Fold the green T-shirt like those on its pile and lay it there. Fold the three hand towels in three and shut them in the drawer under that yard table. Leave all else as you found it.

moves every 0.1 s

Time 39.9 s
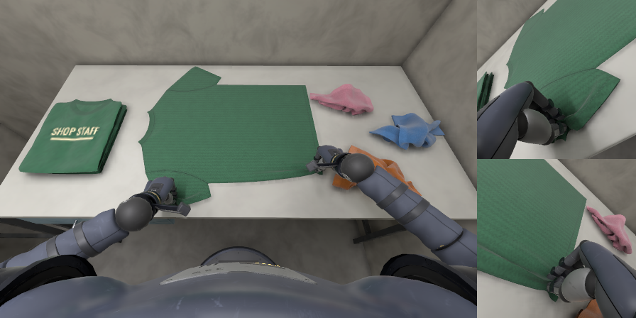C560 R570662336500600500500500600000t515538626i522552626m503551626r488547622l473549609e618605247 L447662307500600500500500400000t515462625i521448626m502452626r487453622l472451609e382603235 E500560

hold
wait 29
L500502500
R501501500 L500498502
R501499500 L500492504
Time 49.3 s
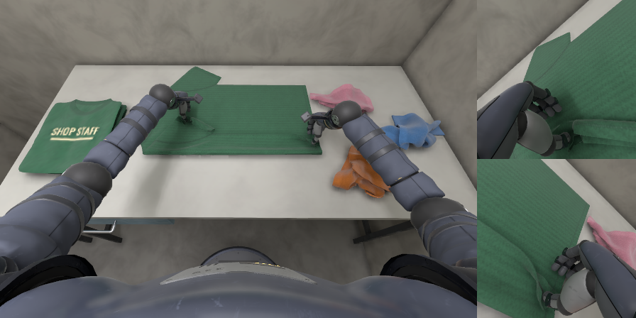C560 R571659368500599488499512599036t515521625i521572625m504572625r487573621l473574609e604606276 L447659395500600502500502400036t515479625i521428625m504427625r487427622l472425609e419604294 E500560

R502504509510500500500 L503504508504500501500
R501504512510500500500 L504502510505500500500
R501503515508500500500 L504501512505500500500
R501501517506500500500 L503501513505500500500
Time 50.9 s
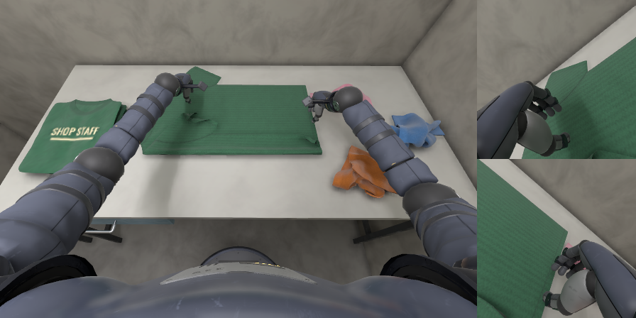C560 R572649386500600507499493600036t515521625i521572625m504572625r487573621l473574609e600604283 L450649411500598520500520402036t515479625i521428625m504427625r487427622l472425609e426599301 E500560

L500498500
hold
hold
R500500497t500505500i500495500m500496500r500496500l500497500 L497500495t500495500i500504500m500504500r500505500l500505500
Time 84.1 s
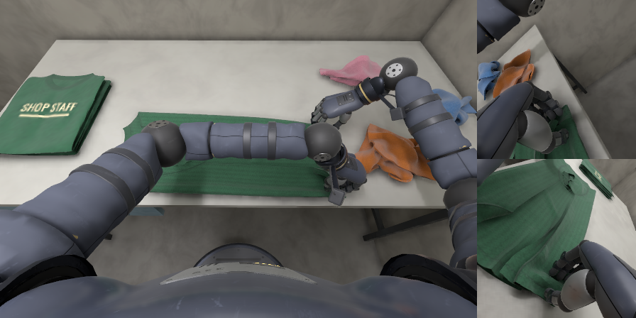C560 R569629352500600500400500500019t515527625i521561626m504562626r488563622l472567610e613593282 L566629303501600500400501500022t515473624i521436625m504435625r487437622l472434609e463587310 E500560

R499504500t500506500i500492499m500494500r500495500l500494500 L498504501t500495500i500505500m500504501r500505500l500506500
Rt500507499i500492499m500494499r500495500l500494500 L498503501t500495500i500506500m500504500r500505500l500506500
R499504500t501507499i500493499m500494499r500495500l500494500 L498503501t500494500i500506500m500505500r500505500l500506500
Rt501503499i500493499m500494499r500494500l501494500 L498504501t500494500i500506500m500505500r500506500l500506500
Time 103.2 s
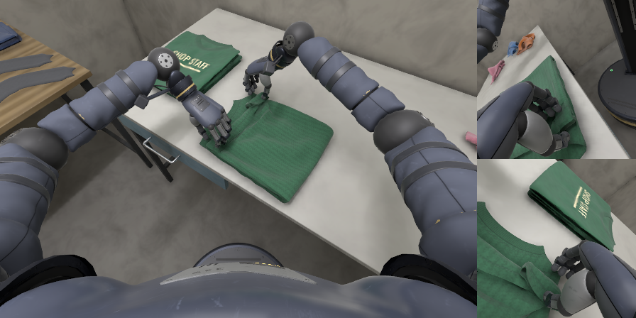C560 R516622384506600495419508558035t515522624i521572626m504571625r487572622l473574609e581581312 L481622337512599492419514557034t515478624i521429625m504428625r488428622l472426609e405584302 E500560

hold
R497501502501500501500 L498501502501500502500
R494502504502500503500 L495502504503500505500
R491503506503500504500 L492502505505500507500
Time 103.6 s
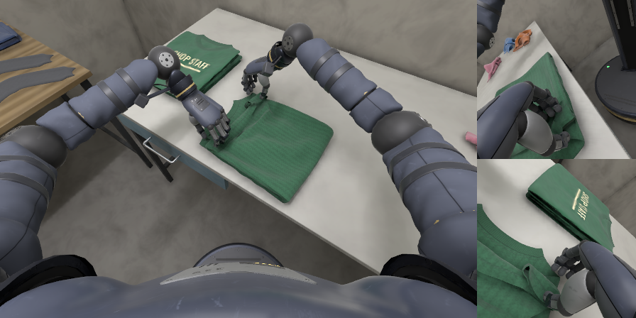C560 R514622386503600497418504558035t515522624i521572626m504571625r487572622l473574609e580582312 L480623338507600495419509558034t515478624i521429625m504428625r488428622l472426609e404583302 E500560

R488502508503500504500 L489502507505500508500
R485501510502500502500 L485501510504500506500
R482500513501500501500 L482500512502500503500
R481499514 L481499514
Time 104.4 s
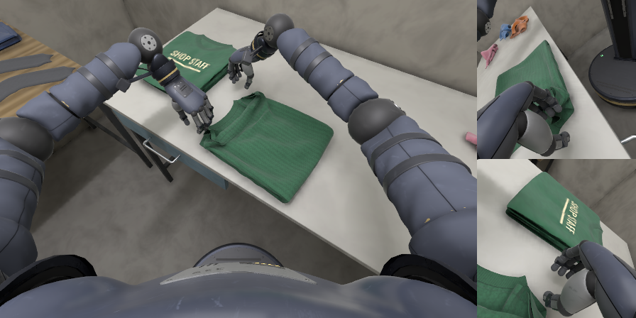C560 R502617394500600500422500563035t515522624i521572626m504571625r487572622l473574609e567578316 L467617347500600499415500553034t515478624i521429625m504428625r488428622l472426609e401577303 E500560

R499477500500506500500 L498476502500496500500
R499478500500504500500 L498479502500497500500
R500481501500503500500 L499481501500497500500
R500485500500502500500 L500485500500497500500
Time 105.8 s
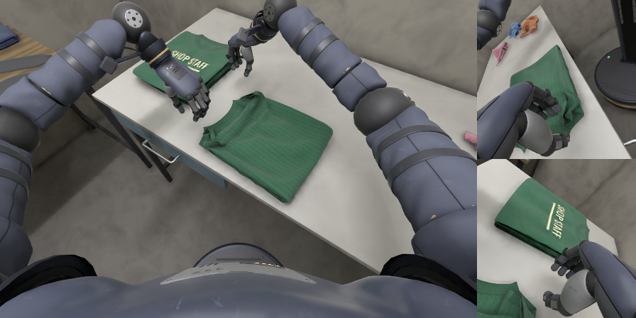C560 R502606394500600500427500569035t515522624i521572626m504571625r487572622l473574609e568573318 L467606348500600500412500548034t515478624i521429625m504428625r488428622l472426609e399572303 E500560

B499500485
B499500479
L501499500 B499500475
B499500471
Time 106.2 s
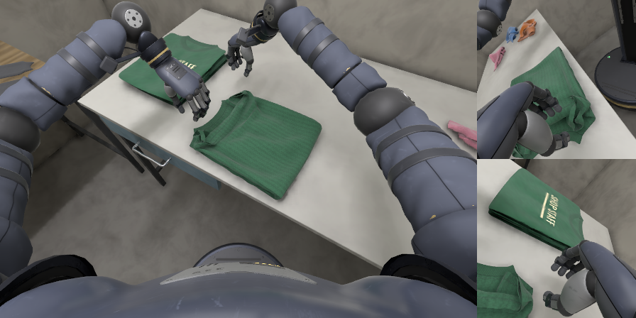C560 R502606394500600500427500569035t515522624i521572626m504571625r487572622l473574609e567573319 L467606348500600500412500548034t515478624i521429625m504428625r488428622l472426609e398572303 E500560

R501500500 L501500500 B499500466
B499500461
B499500457
B499500453
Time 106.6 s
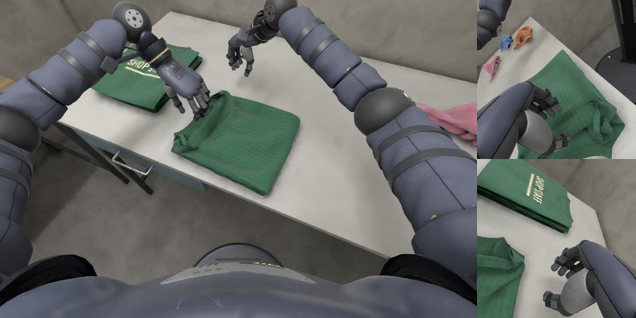C560 R502606394500600500427500569035t515522624i521572626m504571625r487572622l473574609e567573319 L467606348500600500412500548034t515478624i521429625m504428625r488428622l472426609e398572302 E500560

B498500449
R501500500 B498500445
B498500441
L501500500 B498500438
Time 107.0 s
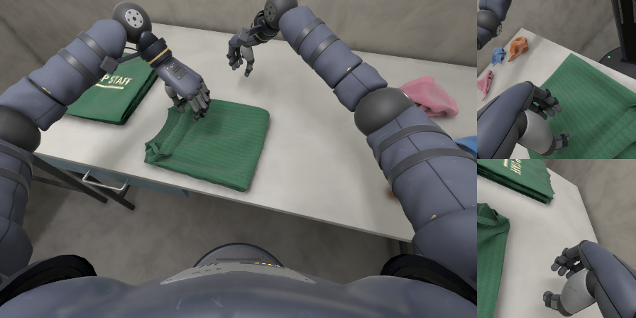C560 R502606394500600500427500569035t515522624i521572626m504571625r487572622l473574609e566573319 L467606348500600500412500548034t515478624i521429625m504428625r488428622l472426609e397572301 E500560

B498500435
B498500431
B498500428
L501499500 B498500426
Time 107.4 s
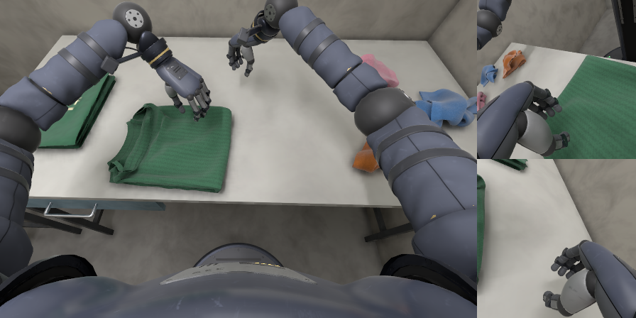C560 R502606394500600500427500569035t515522624i521572626m504571625r487572622l473574609e566573320 L467606348500600500412500548034t515478624i521429625m504428625r488428622l472426609e397572301 E500560

B498500424
B497500422
R501500499 B497500420
R501499499 B497500418
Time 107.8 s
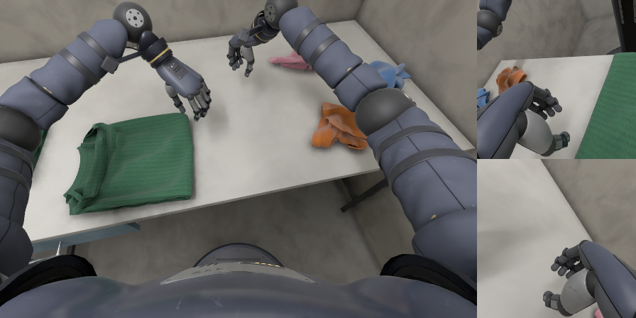C560 R502606394500600500427500569035t515522624i521572626m504571625r487572622l473574609e566573320 L467606348500600500412500548034t515478624i521429625m504428625r488428622l472426609e397572301 E500560

B497500416
B497500416
B498500415
B498500415
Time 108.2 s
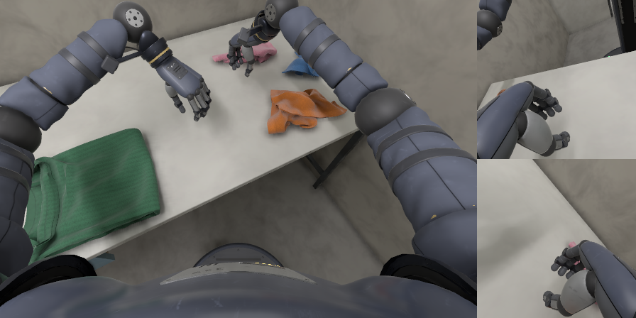C560 R502606394500600500427500569035t515522624i521572626m504571625r487572622l473574609e566573320 L467606348500600500412500548034t515478624i521429625m504428625r488428622l472426609e397572300 E500560

B497500415
B497500415
B497500415
B497500416
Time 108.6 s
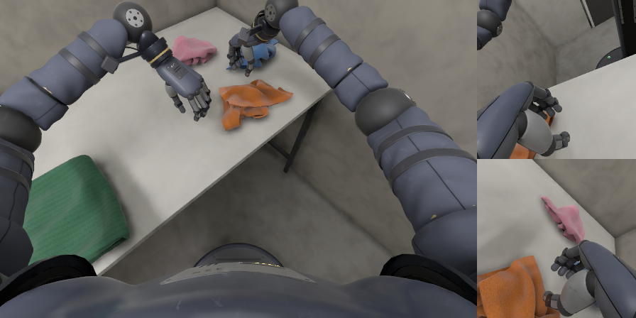C560 R502606394500600500427500569035t515522624i521572626m504571625r487572622l473574609e566573320 L467606348500600500412500548034t515478624i521429625m504428625r488428622l472426609e397572301 E500560

B497500418
B498500419
B498500421
B497500423
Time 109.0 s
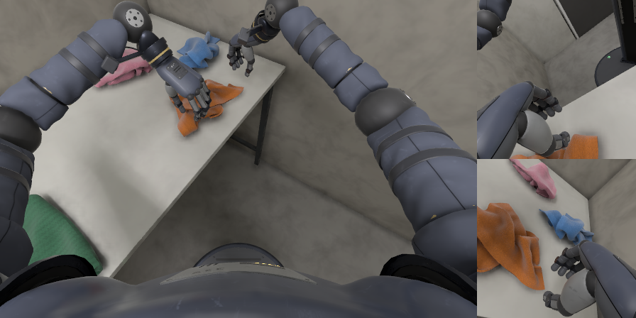C560 R502606394500600500427500569035t515522624i521572626m504571625r487572622l473574609e566573319 L467606348500600499412500548034t515478624i521429625m504428625r488428622l472426609e397572301 E500560

B497500425
B498500427
B498500430
B497500434
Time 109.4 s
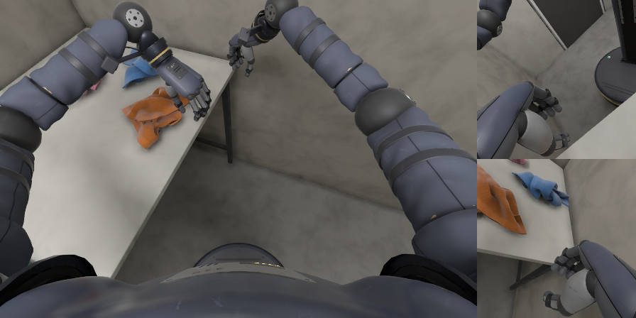C560 R502606394500600500427500569035t515522624i521572626m504571625r487572622l473574609e566573319 L467606348500600499412500548034t515478624i521429625m504428625r488428622l472426609e397572301 E500560

R499500500 B498500437
B498500440
B498500444
L499500500 B498500448
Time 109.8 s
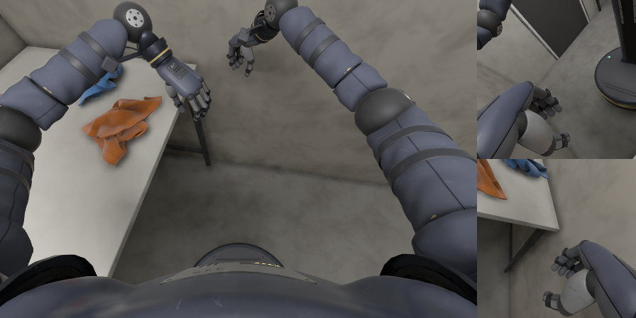C560 R502606394500600500427500569035t515522624i521572626m504571625r487572622l473574609e567573319 L467606348500600500412500548034t515478624i521429625m504428625r488428622l472426609e398572302 E500560

R499500499 B498500452
B498500457
B499500461
B499500465
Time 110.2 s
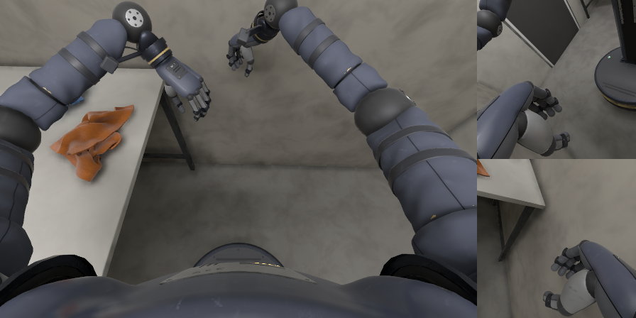C560 R502606394500600500427500569035t515522624i521572626m504571625r487572622l473574609e567574319 L467606348500600500412500548034t515478624i521429625m504428625r488428622l472426609e398572302 E500560

B499500470
B499500475
R499499500 L499500499 B499500479
B500500484
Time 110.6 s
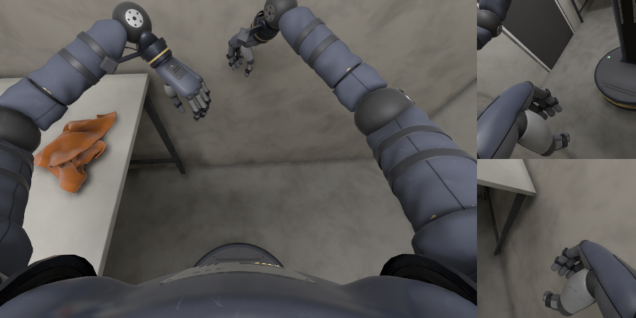C560 R502606394500600500427500569035t515522624i521572626m504571625r487572622l473574609e568573318 L467606348500600500412500548034t515478624i521429625m504428625r488428622l472426609e399572303 E500560

R498500500 L499500500 B500500489
B500500494
B498500498
B491500500
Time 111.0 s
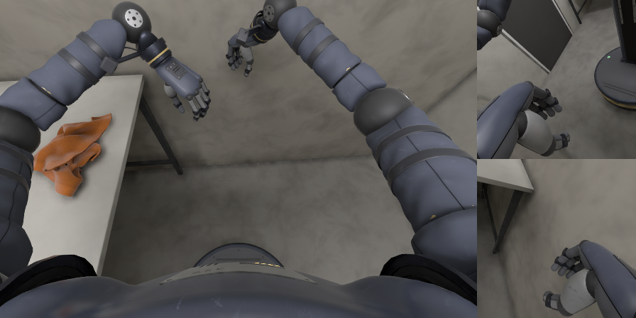C560 R502606394500600500427500569035t515522624i521572626m504571625r487572622l473574609e568573318 L467606348500600499412500548034t515478624i521429625m504428625r488428622l472426609e399572304 E500560

R500499499 B481500501
B471500500
B461500499
B453500499
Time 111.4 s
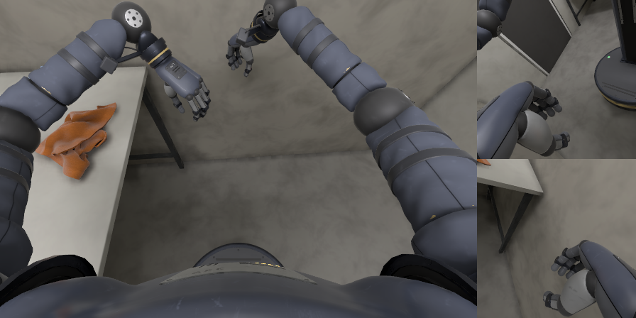C560 R502606394500600500427500569035t515522624i521572626m504571625r487572622l473574609e568573320 L467606348500600499412500548034t515478624i521429625m504428625r488428622l472426609e399572306 E500560

B447500499
B441500499
B437500499
B434500500
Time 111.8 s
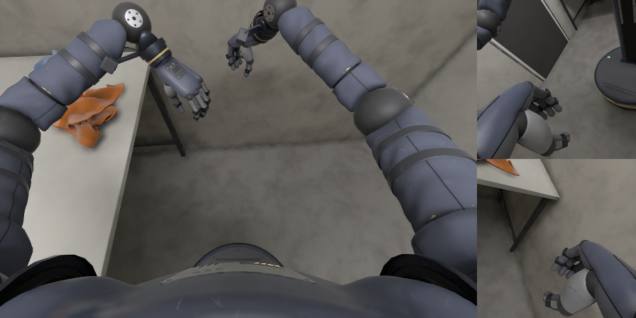C560 R502606394500600500427500569035t515522624i521572626m504571625r487572622l473574609e568573321 L467606348500600500412500548034t515478624i521429625m504428625r488428622l472426609e399572307 E500560

B434500500
B435500500
B438500500
B442500500
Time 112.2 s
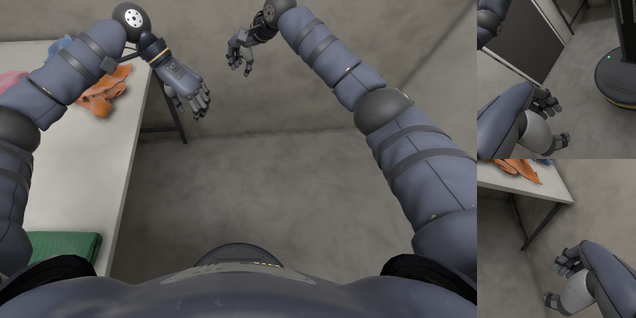C560 R502606394500600500427500569035t515522624i521572626m504571625r487572622l473574609e568573321 L467606348500600500412500548034t515478624i521429625m504428625r488428622l472426609e399572307 E500560

B448500500
B456500500
B464500500
B473500500
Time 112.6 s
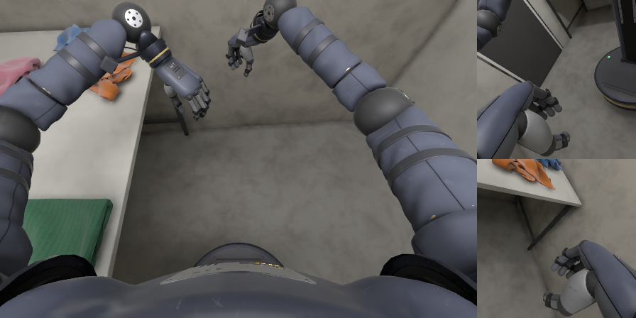C560 R502606394500600500427500569035t515522624i521572626m504571625r487572622l473574609e568573320 L467606348500600500412500548034t515478624i521429625m504428625r488428622l472426609e399572306 E500560

B484500500
B494500500
B499500506
B499500516
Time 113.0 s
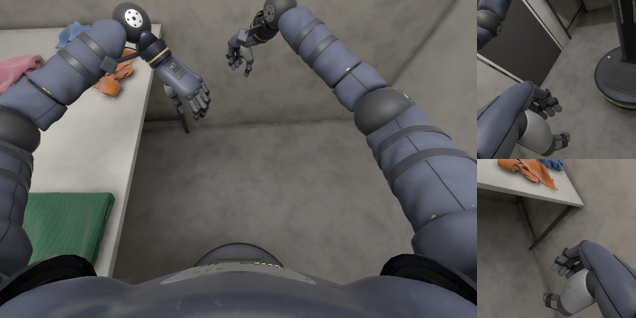C560 R502606394500600500427500569035t515522624i521572626m504571625r487572622l473574609e569573317 L467606348500600500412500548034t515478624i521429625m504428625r488428622l472426609e399572304 E500560

B498500527
R497498498 L498499498 B497500537
L498499498 B496500546
L499500500500499500500 B496500554
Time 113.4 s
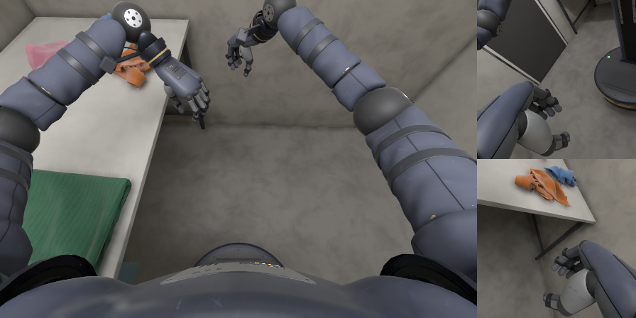C560 R501606394500600500427500569035t515522624i521572626m504571625r487572622l473574609e570573317 L467606348500600500412500548034t515478624i521429625m504428625r488428622l472426609e401572306 E500560

L499500500 B496500561
R499500500 B495500567
L499500499 B494500571
B494500575
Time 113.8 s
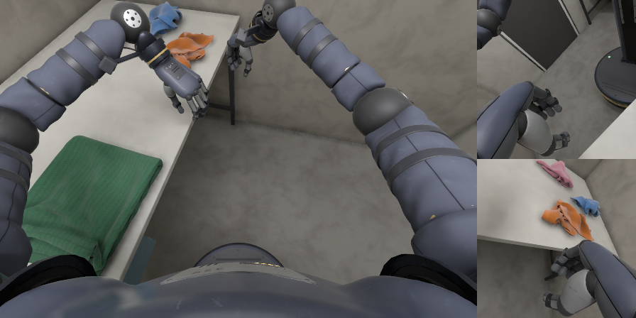C560 R501606394500600500427500569035t515522624i521572626m504571625r487572622l473574609e571573316 L466606348500600500412500547034t515478624i521429625m504428625r488428622l472426609e401572306 E500560

R500499499 B494500578
L500500500 B494500578
B494500577
B494500575
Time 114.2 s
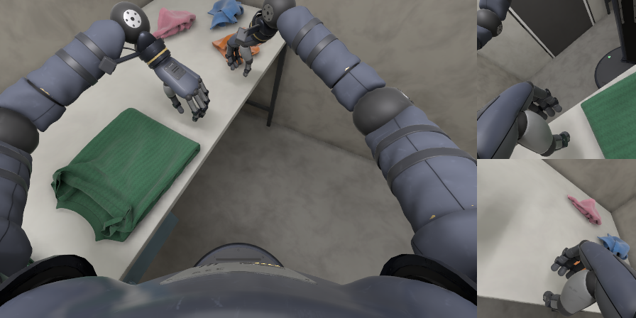C560 R501606394500600500427500569035t515522624i521572626m504571625r487572622l473574609e571573316 L466606348500600500412500547034t515478624i521429625m504428625r488428622l472426609e401572306 E500560

B494500572
B494500567
B495500560
B496500553
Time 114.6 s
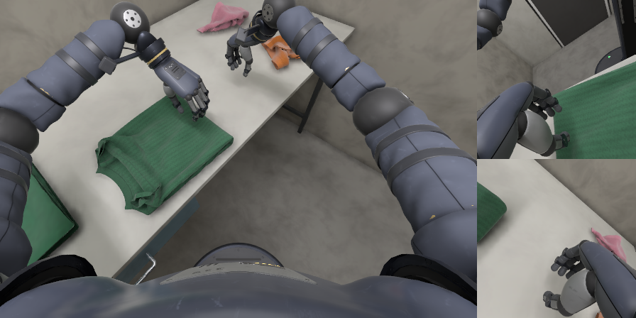C560 R501606394500600500427500569035t515522624i521572626m504571625r487572622l473574609e570573317 L466606348500600500412500547034t515478624i521429625m504428625r488428622l472426609e400572306 E500560

B497500544
L502500500 B497500535
R502500500 B498500525
B499500514
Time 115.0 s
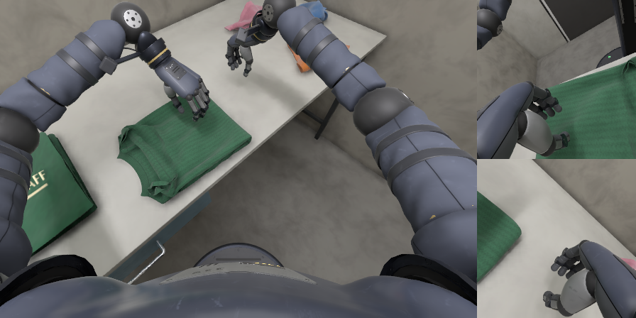C560 R501606394500600500427500569035t515522624i521572626m504571625r487572622l473574609e569573318 L467606348500600500412500547034t515478624i521429625m504428625r488428622l472426609e399572304 E500560

R502500500 L502500501
hold
hold
R500500500
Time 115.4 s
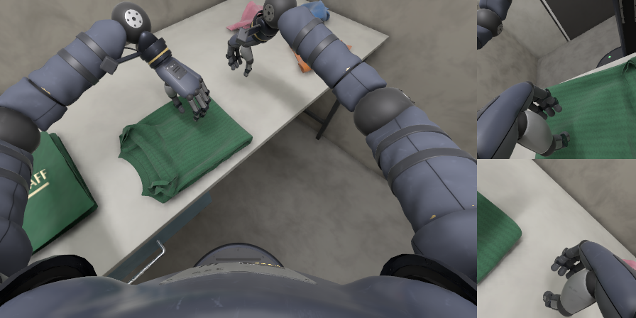C560 R501606394500600500427500569035t515522624i521572626m504571625r487572622l473574609e568573318 L467606348500600500412500547034t515478624i521429625m504428625r488428622l472426609e399572303 E500560

hold
hold
R502500497500503500500t500498500i500502500m500502500r500502500l500502500 L499500503500498500500t500502500i500498500m500499500r500498500l500498500
R504500494500506500500t500490500i500510500m500511500r500511500l500508500 L498500506500496500500t500510500i500490500m500490500r500490500l501493500
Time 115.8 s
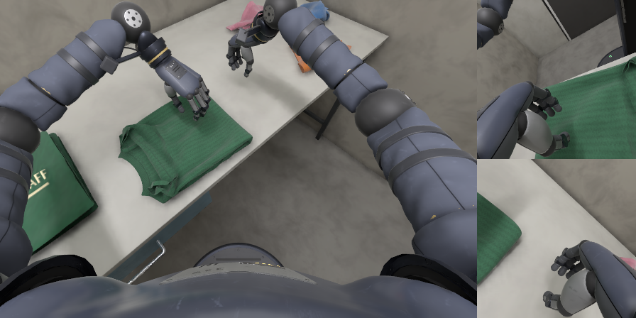C560 R502606393500600500429500571037t515521624i521573626m504572625r487573622l473575609e569574317 L467606349500600500411500545036t515479624i521428625m504427625r488427622l472425609e399572303 E500560

R507500490499509500500t500487501i500513500m500514500r500513500l500513500 L497500509500494501500t500514500i500486500m500487500r500488500l500487500
R508500487499512500500r500511500 L497500512500492501500i500489500r500489500
R508500485499514499500t500494500 L497500514500490501500
R508500483499515499500l500502500 L497500515501489501500l500498500
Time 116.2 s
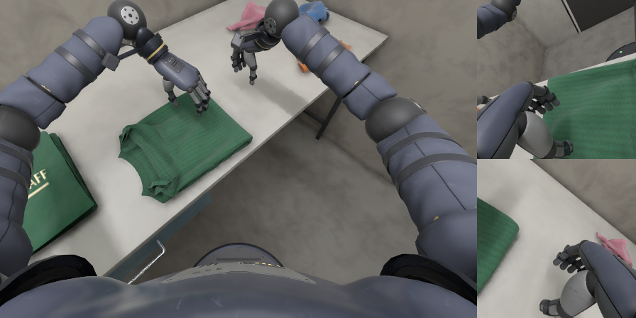C560 R505606387500600499444501583061t515509625i521585626m504585625r487586622l472587609e575577315 L465606354499600499406499533061t515491624i521415625m504415625r488415622l472413609e399571304 E500560

R507500483499515500500 L497500516501489501500
R506501482498515500500 L497500516500489502500
R506501482498516499500 L497500516501489502500
R505501483498516499500 L497501515501489501500
